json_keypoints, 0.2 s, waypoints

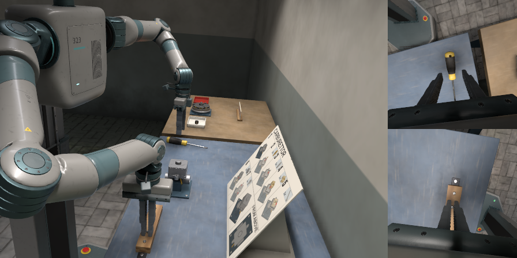R 433 -209 34, 0 0 -100, -98 -21 0, 8. L 302 459 77, 0 0 -100, -9 100 0, 56. Base. Camera 743 -910 660, -25 90 -37, 96 29 6
{"right": {"points": [433.3, -209.1, 154.2, 446.8, -206.5, 34.2, 419.5, -212.3, 34.3]}, "left": {"points": [301.6, 460.0, 196.6, 298.0, 497.2, 76.5, 305.0, 421.8, 76.8]}, "base": [0.0, 0.0, 0.000]}

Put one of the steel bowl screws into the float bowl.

{"right": {"points": [433.2, -207.9, 175.5, 442.9, -205.8, 55.5, 423.3, -210.0, 55.6]}, "left": {"points": [301.5, 460.1, 196.6, 297.8, 497.3, 76.4, 304.9, 421.9, 76.7]}}
